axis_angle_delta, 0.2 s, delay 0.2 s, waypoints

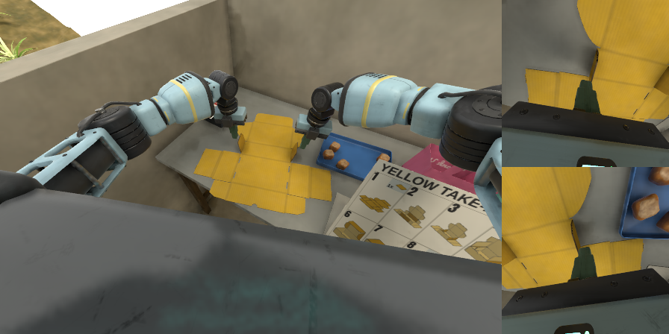R 599 -119 95, 0 9 -100, -7 -99 -9, 0. L 608 155 96, -1 -10 -100, -7 -99 10, 0. Base. Camera 135 11 587, 55 9 -83, 16 -99 0

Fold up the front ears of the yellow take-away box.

right position: -9.4 -3.6 0.7; rotation: 0.96 -0.27 -0.08 0.8
left position: -8.9 4.9 0.6; rotation: -0.98 -0.14 0.14 0.4; gripper: 0.0
base: 0.0 0.0 0.1
